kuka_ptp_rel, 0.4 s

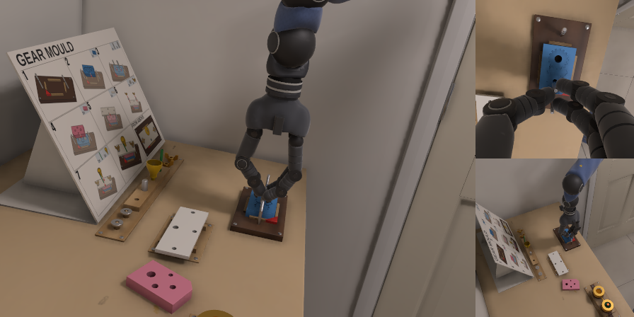R joints 106 45 -123 105 -68 5 -60, 738 -327 893, -1 -2 -100, -89 -46 2, 0, tips 0 -11 176, 15 11 179, -15 7 177. Torso joints 718. Base. Camera 438 355 1243, 44 -81 -38, -84 -52 16

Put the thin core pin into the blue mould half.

PTP_REL {A1 -0.41, A2 0.09, A3 0.21, A4 -0.09, A5 0.02, A6 -0.28, A7 -0.11}
GRIP(0.6)
